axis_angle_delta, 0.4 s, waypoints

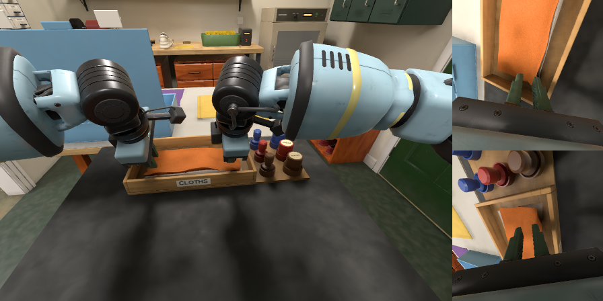R 618 -50 893, 43 1 -90, -90 -1 -43, 18. L 615 137 893, 43 0 -90, -90 -2 -43, 18. Base. Camera 245 -7 1175, 81 -7 -59, -9 -100 0

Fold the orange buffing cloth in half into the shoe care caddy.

right position: -2.7 -1.3 5.7; rotation: -0.26 0.70 0.66 10.5; gripper: 3.2
left position: -2.8 -0.1 5.6; rotation: -0.21 0.83 0.52 9.0; gripper: 3.2
base: 0.0 0.0 0.0
